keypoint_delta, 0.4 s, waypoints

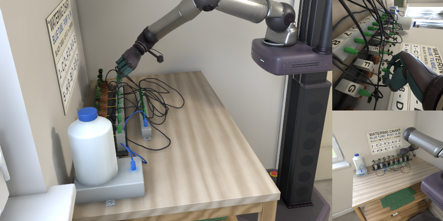R -227 508 1372, -79 61 -7, 7 -2 -100, 2, tips 18 34 107, 19 57 109, 6 45 62, -10 43 55, -22 42 50. Base. Camera 1493, -2 44 90, 100 5 0

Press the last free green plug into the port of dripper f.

R496506504496494480498494490t500509495i501491495m500499499r499500500l500500500 B500500500
